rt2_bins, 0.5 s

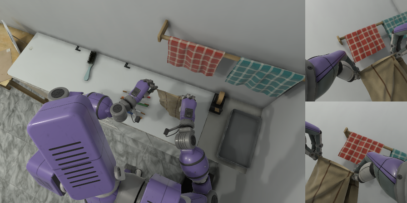R 497 -126 1091, 66 27 -70, 72 5 70, 0, tips 17 43 125, 22 52 126, 5 47 126, -13 47 121. L 498 30 1093, 62 -30 -72, -74 7 -67, 0, tips 16 -41 125, 23 -51 126, 4 -46 124, -12 -47 122. Base. Camera 144 -190 1965, 30 21 -93, 39 -92 -8

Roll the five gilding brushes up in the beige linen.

0 130 128 122 137 139 135 255 128 128 128 128 128 128 128 128 128 128 128 128 130 123 133 129 123 130 255 128 128 128 128 128 128 128 128 128 128 128 128 128 128 128
